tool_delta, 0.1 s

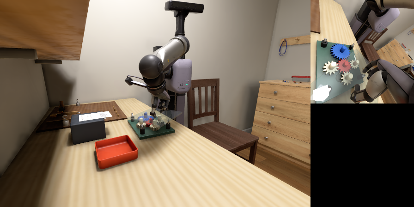R 9 181 525, -11 99 -1, 53 6 84, 24, tips 13 14 92, 13 63 92, 6 38 53, -8 36 46. Base. Camera 1043, 0 25 97, 100 0 0

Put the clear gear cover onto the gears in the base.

R513507500502500482485t501515494i502485494m500500500r500500500
